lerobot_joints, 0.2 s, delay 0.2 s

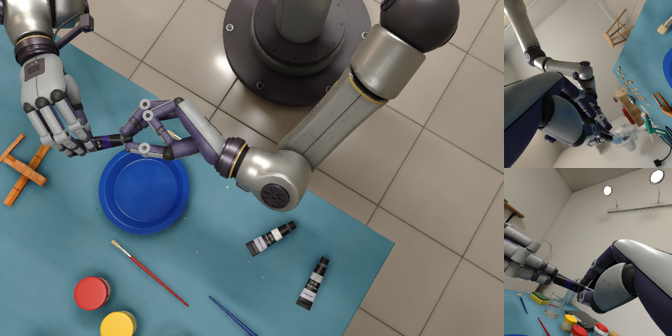R joints -3 68 70 -71 -60 38, 744 36 939, 36 79 -50, 35 38 86, 3, tips 17 38 137, 23 58 138, 6 57 137, -12 55 132. L joints 12 59 79 -104 -74 -50, 692 86 931, 75 -66 -3, 66 75 1, 8, tips 17 -37 137, 23 -62 137, 5 -62 138, -11 -28 71. Camera 716 345 1683, -13 -10 -99, -61 79 0
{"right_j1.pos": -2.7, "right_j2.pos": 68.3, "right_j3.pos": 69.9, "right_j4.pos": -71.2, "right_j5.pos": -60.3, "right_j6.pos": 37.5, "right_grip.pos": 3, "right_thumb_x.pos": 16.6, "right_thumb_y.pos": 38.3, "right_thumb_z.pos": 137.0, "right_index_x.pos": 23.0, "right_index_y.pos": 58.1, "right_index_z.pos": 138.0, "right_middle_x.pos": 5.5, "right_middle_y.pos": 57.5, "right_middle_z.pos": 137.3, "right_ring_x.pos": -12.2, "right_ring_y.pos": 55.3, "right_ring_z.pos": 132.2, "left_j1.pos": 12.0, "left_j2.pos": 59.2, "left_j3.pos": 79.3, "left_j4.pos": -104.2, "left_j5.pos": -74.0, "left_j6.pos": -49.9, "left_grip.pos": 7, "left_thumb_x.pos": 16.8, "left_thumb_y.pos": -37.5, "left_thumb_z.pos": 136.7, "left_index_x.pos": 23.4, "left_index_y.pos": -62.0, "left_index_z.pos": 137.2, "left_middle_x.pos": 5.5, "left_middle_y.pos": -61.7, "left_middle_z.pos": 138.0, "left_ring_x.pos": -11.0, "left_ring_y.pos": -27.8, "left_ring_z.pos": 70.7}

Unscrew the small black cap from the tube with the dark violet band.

{"right_j1.pos": -2.7, "right_j2.pos": 68.3, "right_j3.pos": 70.0, "right_j4.pos": -71.1, "right_j5.pos": -60.3, "right_j6.pos": 37.5, "right_grip.pos": 0, "right_thumb_x.pos": 18.7, "right_thumb_y.pos": 52.7, "right_thumb_z.pos": 132.5, "right_index_x.pos": 22.0, "right_index_y.pos": 48.5, "right_index_z.pos": 134.4, "right_middle_x.pos": 5.5, "right_middle_y.pos": 55.8, "right_middle_z.pos": 136.2, "right_ring_x.pos": -12.2, "right_ring_y.pos": 54.0, "right_ring_z.pos": 131.7, "left_j1.pos": 9.2, "left_j2.pos": 52.8, "left_j3.pos": 91.5, "left_j4.pos": -96.0, "left_j5.pos": -64.6, "left_j6.pos": -54.2, "left_grip.pos": 0, "left_thumb_x.pos": 16.8, "left_thumb_y.pos": -47.3, "left_thumb_z.pos": 133.8, "left_index_x.pos": 23.4, "left_index_y.pos": -58.4, "left_index_z.pos": 135.9, "left_middle_x.pos": 5.5, "left_middle_y.pos": -57.6, "left_middle_z.pos": 136.3, "left_ring_x.pos": -10.9, "left_ring_y.pos": -27.8, "left_ring_z.pos": 70.5}
